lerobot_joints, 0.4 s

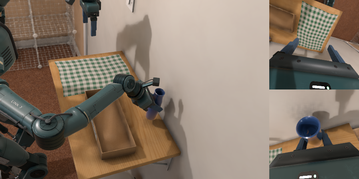R joints 85 58 -82 88 -120 54 -137, 652 -349 106, 72 0 -69, -6 -100 -5, 44. L joints 128 9 -105 70 -52 96 -117, 466 11 268, 0 0 -100, -7 100 0, 100. Torso joints 353. Base. Camera 219 -1007 879, 33 66 -67, 93 -35 11
{"right_j1.pos": 84.8, "right_j2.pos": 57.7, "right_j3.pos": -82.1, "right_j4.pos": 88.0, "right_j5.pos": -119.7, "right_j6.pos": 54.3, "right_j7.pos": -137.3, "right_grip.pos": 40, "left_j1.pos": 127.8, "left_j2.pos": 8.7, "left_j3.pos": -104.5, "left_j4.pos": 70.3, "left_j5.pos": -52.4, "left_j6.pos": 95.9, "left_j7.pos": -117.4, "left_grip.pos": 91, "t1.pos": 352.7, "forward.pos": 0.0, "left.pos": 0.0, "turn_left.pos": 0.0}

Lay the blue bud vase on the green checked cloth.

{"right_j1.pos": 91.7, "right_j2.pos": 53.9, "right_j3.pos": -80.2, "right_j4.pos": 89.6, "right_j5.pos": -110.5, "right_j6.pos": 71.0, "right_j7.pos": -125.1, "right_grip.pos": 27, "left_j1.pos": 129.4, "left_j2.pos": 17.0, "left_j3.pos": -107.6, "left_j4.pos": 84.9, "left_j5.pos": -52.6, "left_j6.pos": 89.8, "left_j7.pos": -101.6, "left_grip.pos": 82, "t1.pos": 352.6, "forward.pos": 0.0, "left.pos": 0.0, "turn_left.pos": 0.0}
